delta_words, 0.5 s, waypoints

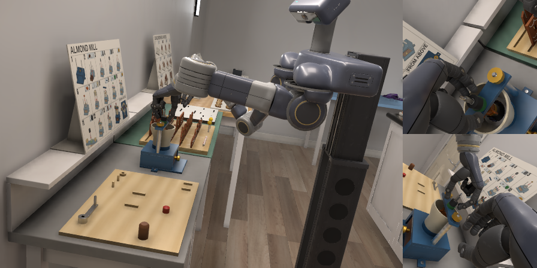R -30 333 1506, -27 85 -45, -39 -53 -75, 20, tips 15 30 124, 21 64 125, 4 64 125, -12 65 122, -28 67 109. L -92 359 1347, -3 100 0, 85 2 -53, 31, tips 15 -24 124, 24 -69 125, 6 -70 125, -10 -40 63, -21 -39 56. Base. Camera 549, 4 29 96, 99 -13 0

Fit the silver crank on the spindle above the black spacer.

R right 0 tipaway 0 open 1t500500500i500500499m500501499r500500500l500501500 L up 11 near 1 open 4t500501500i500498500m500498500r500500503l501500504
